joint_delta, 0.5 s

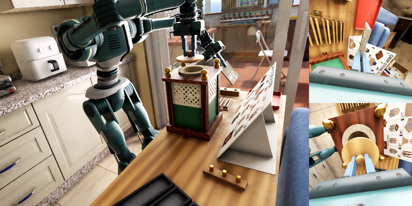R joints 107 14 -95 75 -74 94 150, 504 -35 356, -1 0 -100, 100 1 -1, 24. L joints 89 60 -101 106 -122 45 -33, 570 252 221, 63 -18 -75, 77 0 64, 5. Torso joints 440. Base. Camera 826 -792 536, -52 74 -43, 85 52 -12

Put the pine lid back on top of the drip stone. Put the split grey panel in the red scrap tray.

R475458489482484470518476 L500501500500500499499495 B500500500
